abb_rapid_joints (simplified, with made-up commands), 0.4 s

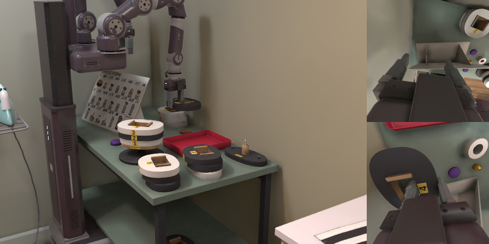R joints 2 57 10 120 -5 -7 88, 360 -197 864, 1 1 -100, -100 -10 -1, 49. L joints 10 -10 40 121 0 30 -10, 301 233 1080, -1 0 -100, 0 -100 0, 94. Torso joints 821. Base. Camera -611 -1939 1366, 48 83 -28, 86 -51 -1
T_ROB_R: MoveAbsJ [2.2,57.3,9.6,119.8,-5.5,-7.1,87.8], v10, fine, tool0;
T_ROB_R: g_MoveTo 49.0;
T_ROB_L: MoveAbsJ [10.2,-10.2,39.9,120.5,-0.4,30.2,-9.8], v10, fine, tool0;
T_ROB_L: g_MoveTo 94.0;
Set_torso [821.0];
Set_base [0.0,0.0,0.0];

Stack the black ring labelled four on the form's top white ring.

T_ROB_R: MoveAbsJ [25.2,51.2,12.8,125.1,-1.0,-9.2,49.9], v300, fine, tool0;
T_ROB_R: g_MoveTo 39.1;
T_ROB_L: MoveAbsJ [10.1,-10.2,39.9,120.5,-0.6,30.2,-9.6], v10, fine, tool0;
Set_base [-0.1,-0.1,0.0];
